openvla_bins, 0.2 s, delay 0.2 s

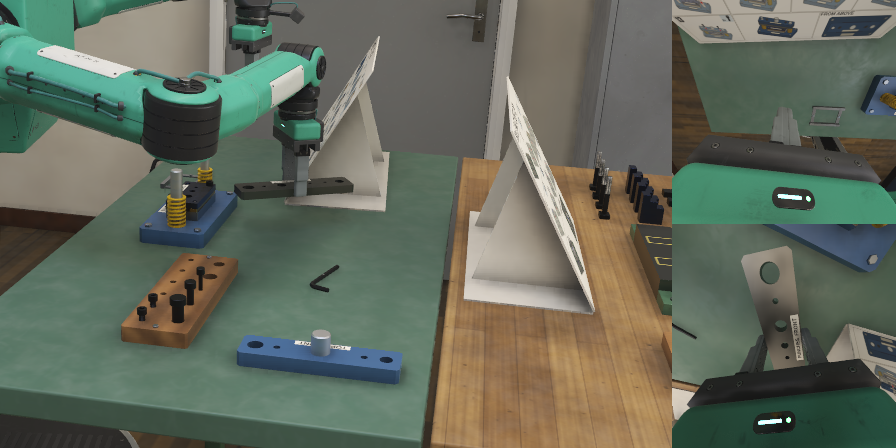R -73 -69 1672, -5 94 33, -38 -33 87, 50. L -174 -290 1972, -5 94 33, -27 31 -91, 0. Base. Camera 582, 5 -94 -34

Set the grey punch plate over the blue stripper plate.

110 120 113 130 101 118 92 128 128 128 128 128 128 0 128 128 128
